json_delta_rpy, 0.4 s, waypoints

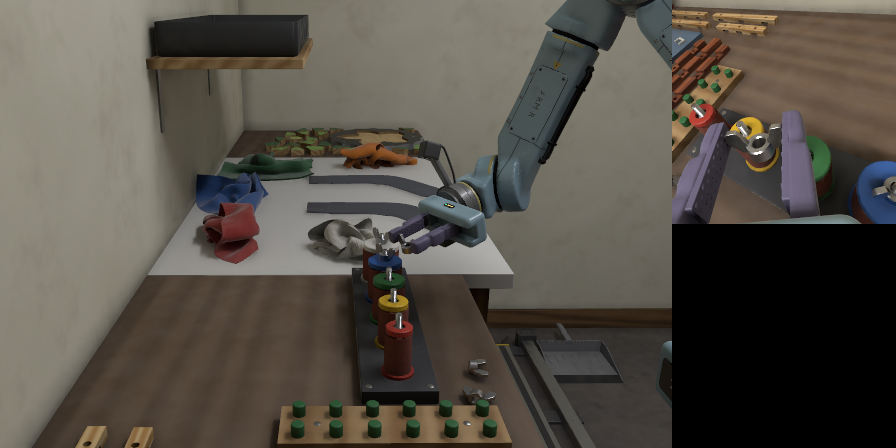R 539 -149 143, 83 51 -24, 52 -85 0, 37. Base. Camera 635 700 444, -1 -95 -32, -100 1 0

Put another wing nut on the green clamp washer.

{"arm": {"position": {"x": 13.3, "y": -17.3, "z": -18.0}, "rotation": {"roll": 6.6, "pitch": -11.4, "yaw": -23.0}, "grip": 0.38}, "base": {"forward": 0.0, "left": -0.1, "turn_left": 0.0}}
